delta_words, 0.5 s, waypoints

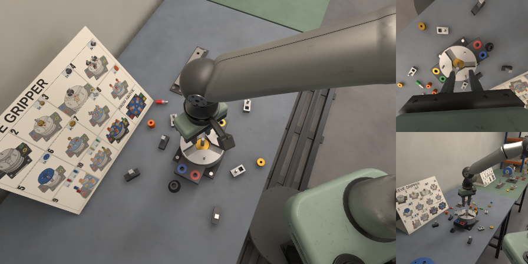R 9 525 217, -1 100 0, -81 0 -59, 32. Base. Camera 686, 1 92 39, 100 -1 0

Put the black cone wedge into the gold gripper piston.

R left 59 down 9 near 78 cw 54 open 7 B500500500
